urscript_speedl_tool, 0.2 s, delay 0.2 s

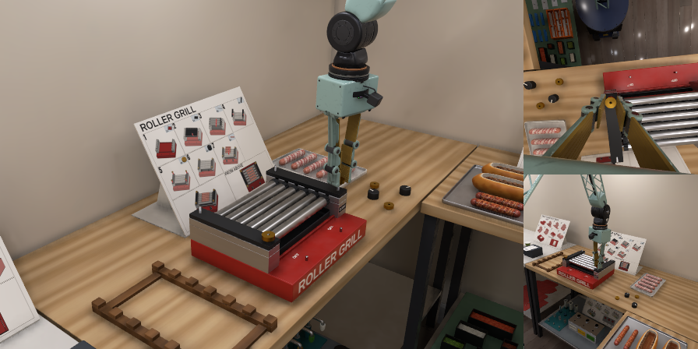R 195 529 1149, 0 100 0, -77 0 -64, 27. Base. Camera 688, 1 42 91, 100 -1 0

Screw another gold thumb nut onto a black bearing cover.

speedl(in_tool([0.000, 0.000, 0.020, 0.00, 0.01, -0.04]), a=5)
rq_move(254)
set_base([0.000, 0.000, 0.00])
